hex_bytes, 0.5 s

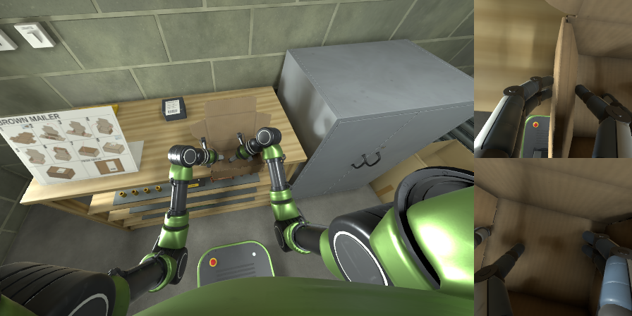R 17 673 453, -17 90 39, 87 -4 48, 90, tips 0 -54 146, 12 53 147, -12 53 146. L -128 665 421, -7 90 42, 98 0 18, 32, tips 0 43 145, 12 -6 146, -12 -6 146. Base. Head -10 57. Camera 694, 0 84 55, 100 0 0

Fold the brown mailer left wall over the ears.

8037FB8028008008006A98008008008008008008008008008007F78048057E9806FFF8006FB7A88008FD7828008F277E800800800800800
